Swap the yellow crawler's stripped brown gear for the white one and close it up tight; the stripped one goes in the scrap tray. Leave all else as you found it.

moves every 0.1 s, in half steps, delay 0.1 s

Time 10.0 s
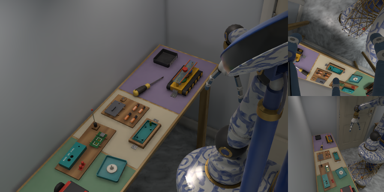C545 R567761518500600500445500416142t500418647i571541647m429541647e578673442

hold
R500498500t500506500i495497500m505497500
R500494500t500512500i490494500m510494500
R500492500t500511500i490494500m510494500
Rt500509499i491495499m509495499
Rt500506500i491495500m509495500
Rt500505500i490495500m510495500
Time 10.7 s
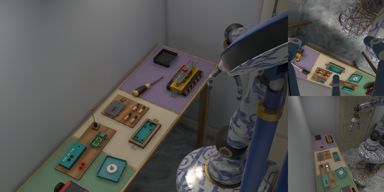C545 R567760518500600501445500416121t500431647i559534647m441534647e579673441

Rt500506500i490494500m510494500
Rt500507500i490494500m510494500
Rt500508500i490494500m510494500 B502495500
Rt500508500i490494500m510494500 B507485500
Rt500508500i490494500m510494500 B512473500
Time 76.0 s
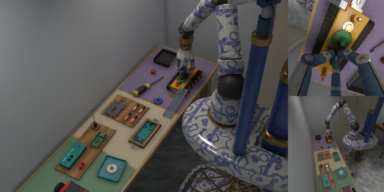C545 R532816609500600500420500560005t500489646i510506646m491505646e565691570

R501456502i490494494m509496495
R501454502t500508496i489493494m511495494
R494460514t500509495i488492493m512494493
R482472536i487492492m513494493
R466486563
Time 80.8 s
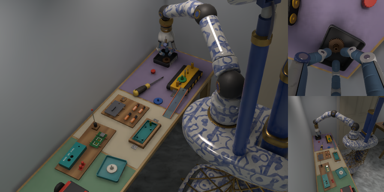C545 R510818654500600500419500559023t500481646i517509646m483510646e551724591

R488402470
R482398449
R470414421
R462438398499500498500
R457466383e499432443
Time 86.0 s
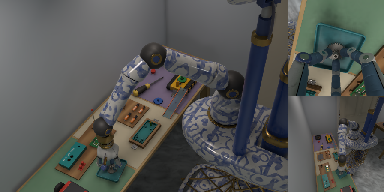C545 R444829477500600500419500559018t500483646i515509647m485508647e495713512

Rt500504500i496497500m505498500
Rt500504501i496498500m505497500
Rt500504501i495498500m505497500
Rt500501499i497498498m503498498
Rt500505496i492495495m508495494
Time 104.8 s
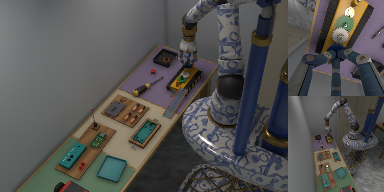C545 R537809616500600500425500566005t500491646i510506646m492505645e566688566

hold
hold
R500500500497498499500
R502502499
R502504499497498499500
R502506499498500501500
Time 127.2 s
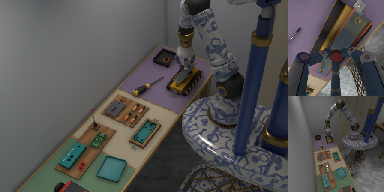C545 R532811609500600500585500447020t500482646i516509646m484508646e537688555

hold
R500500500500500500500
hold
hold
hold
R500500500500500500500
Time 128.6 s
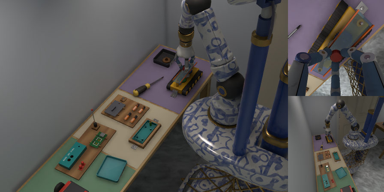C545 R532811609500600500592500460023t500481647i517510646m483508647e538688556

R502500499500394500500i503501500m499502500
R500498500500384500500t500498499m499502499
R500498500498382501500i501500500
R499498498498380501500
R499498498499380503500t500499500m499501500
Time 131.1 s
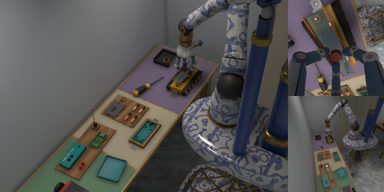C545 R532812609500600500507500400031t500476647i520512646m480512647e579694572

hold
hold
R499500498498504501500t500504500i498499501m503498500
R499500498500506500500t500506500i496498501m505497500
R500500500500510500500t500506500i496498500
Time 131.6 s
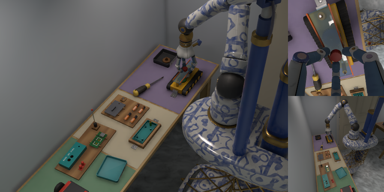C545 R532812609500600500511500401028t500479647i520511647m481511647e580695572

R500500500500516500500t500501500i494497500m505497500
R500500500500532500500t500500499i494497499m501499499
R500500500500552500500t500506497i494497497m506496497
R500500500500580500500t500512496i489494494m511493494e480490492
R500500500500604500500t500513495i487494493m514491493
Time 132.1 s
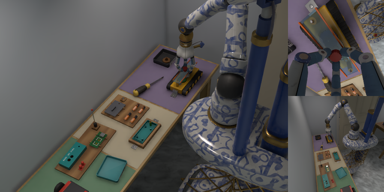C545 R532812609500600500481500402021t500481647i516509647m484510647e578693572

R500500500499616498500t500513495i485493492m515490492
R499500498499620498500t500513494m515489491
R499500498499620498500i485493492
R499500498500620500500
R500500500500618500500
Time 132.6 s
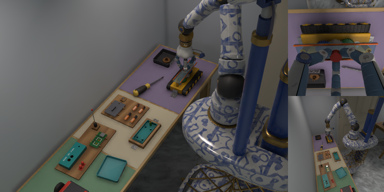C545 R532812609500600500406500466020t500482647i516508646m485509647e569690568

R501500497499618498500
R499500498499618498500
R499500498499620498500e472494489
R502500499500618500500
R502500499500618500500
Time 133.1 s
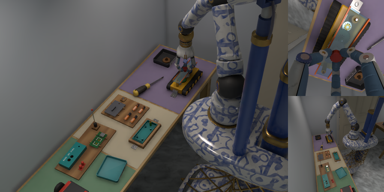C545 R532812609500600500425500567020t500482647i516509646m484509647e560687564

R499500498499618498500
R499500498499618498500
R500500500499618498500
R500500500500618500500
R502500499502618499500
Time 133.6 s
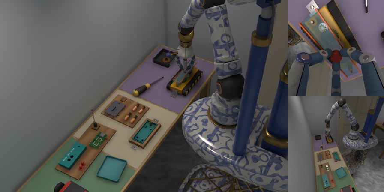C545 R532812609500600500522500597020t500482647i516509646m485509647e552687561

R502500499501618497500
R500500500499618498500
R500500500500618500500e473502491
R502500499502618499500
R502500499501618497500i484494492m515489491
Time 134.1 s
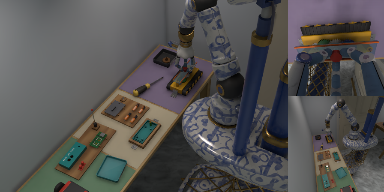C545 R532812609500600500596500528020t500482647i516509646m485509646e544687558

R502500499499618498500
R502500499500612500500
R502500499502572499500
hold
R502500499499504498500
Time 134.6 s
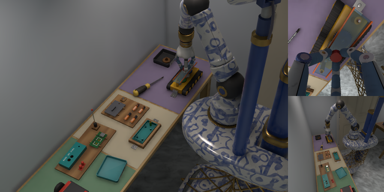C545 R532812609500600500584500446020t500482647i516509646m485509646e536688555

hold
hold
R502500499500492500500t500510496i488495495m511492494
R502500499500484500500t500503498i496498498m504497498
R502500499500466500500t500499500i501500500m500501500
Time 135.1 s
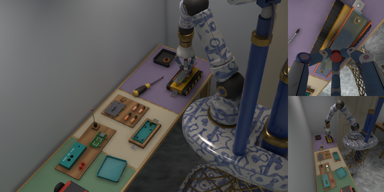C545 R532812609500600500585500448020t500482647i515509646m484509647e536688555

R502500499500446500500t500499500i501501500m499501500
R500500500500418500500t500499500i502501500m499501500
R500498500498396501500t500499500i502501500m498501500e536494514
R500498500498386501500t500497500i504502500m497502500
R500498500499380503500i503501500
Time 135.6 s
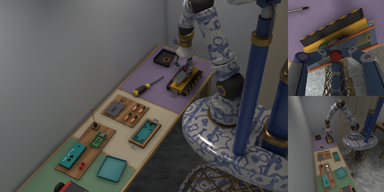C545 R532812609501600500599500512026t500479647i518511647m482510647e541687557

R498498501501382502500i502501500
R500498500501380502500t500500499
R500498500498382501500
R500500500498382501500
R500500500498382501500
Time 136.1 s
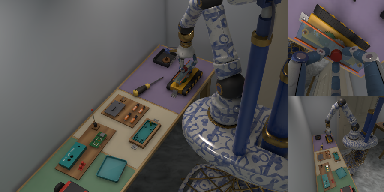C545 R532811609500600500537500593030t500477646i520512647m480511647e549686560

R500500500501382502500
R500498500501382502500
R500500500500380500500e538504515
R500500500498382501500
R500500500498382501500
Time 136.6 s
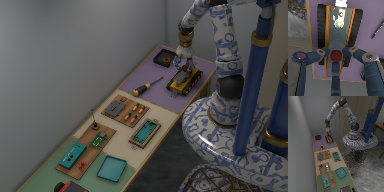C545 R532811609501600500437500577030t500477646i520512647m480511647e557687563

R500498500499380503500
R498500501501380502500
R500500500501382502500
R499500498500380500500
R500498500500382500500
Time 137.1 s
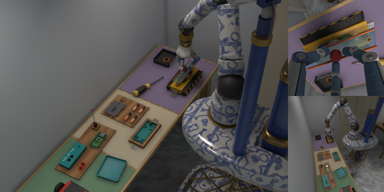C545 R532811609500600500402500481030t500477646i520512647m480511647e566688567

R500500500500384500500
R500500500501382502500
R500502500501380502500
R500502500500382500500e543522519
R500500500500390500500
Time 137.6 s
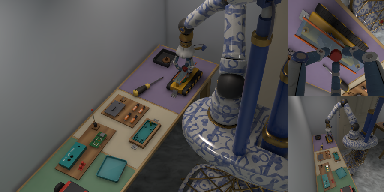C545 R532812609500600500469500405030t500477646i520512647m480511647e575692570

R500500500500430500500
hold
R497500499500496500500
hold
hold
R500500500500502500500t500502500i497498500m503499500
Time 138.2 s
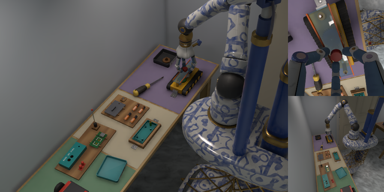C545 R532812609501600500511500401030t500477646i520512647m480511647e580695573

R500500500500506500500t500504500i496497500m505498500
R500500500500510500500t500504500i496497500
R500500500500516500500t500504500i495497500m505497500
R500500500500532500500t500499500i499500499m505497499
R502500499500552500500t500502499i496498498m503498498
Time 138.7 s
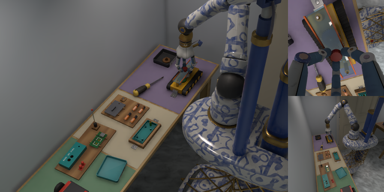C545 R532812609500600500501500400023t500480647i518509648m484509647e580695572

R502500499500580500500t500507497i490495495m508495495
R500500500500604500500t500510496i488494494m510493494
R500500500500614500500t500510496i487494494m512492493
R500500500499618498500t500511495i486494493m513491492
R500498500499618498500t500512495i485493493m514490492
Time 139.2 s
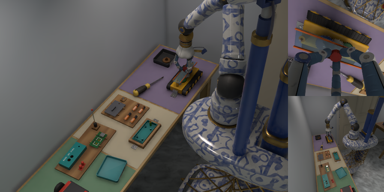C545 R532812609500600500427500431020t500481646i516508646m485509646e573691569

R502498499499618498500
R502500499500620500500
R502500499500620500500e472492489
R502500499499618498500
R499500498499616498500
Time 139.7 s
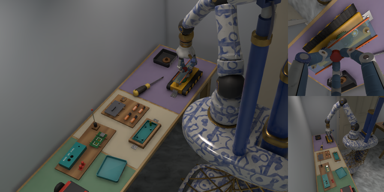C545 R532812609500600500405500530020t500482646i516509646m485509646e564688566

R499500498499618498500
R501500497500618500500
R502500499500620500500
R502500499499620498500
R499500498499618498500m514489491
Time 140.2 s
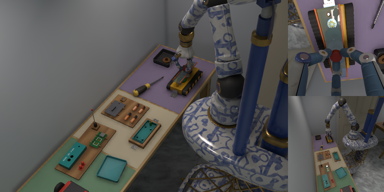C545 R532812609500600500481500598020t500482646i516509646m485509646e555687563

R499500498501616497500
R499500498501616497500e472500489
R500500500500618500500
R502500499500620500500
R500500500499618498500
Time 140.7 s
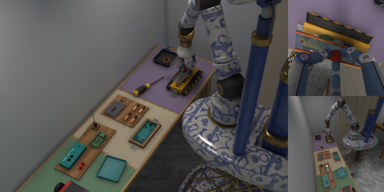C545 R532812609500600500576500565020t500482646i516509646m485509646e547687560

R500500500499618498500
R500500500501618497500
R500500500501616497500
R500500500502608499500
R500500500502570499500
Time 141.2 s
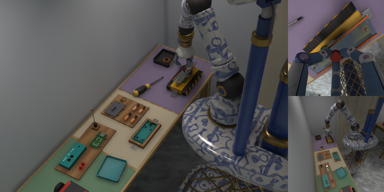C545 R532812609500600500594500466020t500482646i516509646m485509646e538688556

R500500500500528500500
Rt500510495i488494494m512491493
Rt500508497i491495496m510492495
Rt500506497i493496497m508494496
R500500500500494500500t500502499i497499499m503498499
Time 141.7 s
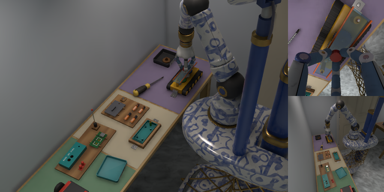C545 R532812609500600500584500446020t500481646i516509646m484509647e536688555

R500500500500486500500t500499500i501500500m500500499
R500500500500468500500t500499500i501500500m499500500
R500500500500448500500t500499500i502501500m499501500
R500500500500420500500t500498500i502501500m498501500
R500498500500396500500t500497500i503501500m498502500e536492514
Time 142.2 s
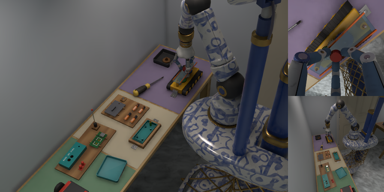C545 R532812609500600500596500473025t500479647i518510647m483510647e537688556

R500498500498384501500t500498500i502501500
R500498500498382501500m498501500
R500498500499384503500
R500498500499382503500m499501500
R503498501501382502500
